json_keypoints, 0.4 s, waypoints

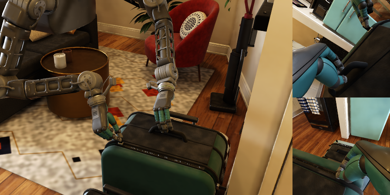R 454 -336 753, 55 27 -79, 19 -96 -20, 0, tips 15 41 125, 16 53 125, 7 45 63, -10 43 56. L 580 -216 756, 38 -29 -88, -5 94 -33, 9, tips 15 -36 124, 20 -60 126, 4 -61 125, -13 -56 122. Base. Camera 874 -1066 1418, -35 79 -51, 91 42 3
{"right": {"points": [388.3, -368.7, 847.1, 452.5, -326.3, 754.5, 456.3, -345.5, 750.5], "thumb": [15.1, 40.6, 124.5], "index": [16.4, 53.2, 125.0], "middle": [6.6, 44.7, 62.9], "ring": [-10.0, 42.6, 55.9]}, "left": {"points": [534.8, -180.9, 861.3, 579.4, -202.1, 750.9, 580.8, -229.9, 760.8], "thumb": [15.0, -36.1, 123.6], "index": [20.0, -60.3, 125.6], "middle": [4.3, -60.9, 124.8], "ring": [-12.8, -55.9, 121.7]}, "base": [0.0, 0.0, 0.000]}

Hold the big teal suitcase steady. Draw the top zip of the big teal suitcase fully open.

{"right": {"points": [376.8, -371.3, 847.1, 440.9, -328.8, 754.5, 444.7, -348.0, 750.4], "thumb": [18.5, 67.6, 112.6], "index": [21.5, 29.3, 113.1], "middle": [6.6, 44.7, 62.8], "ring": [-9.9, 42.2, 56.2]}, "left": {"points": [535.0, -180.8, 861.1, 579.6, -206.1, 752.2, 580.6, -225.0, 758.8], "thumb": [17.0, -59.1, 114.6], "index": [20.0, -43.3, 119.6], "middle": [4.3, -53.8, 122.8], "ring": [-11.8, -51.8, 120.7]}, "base": [-0.1, 0.0, 0.000]}
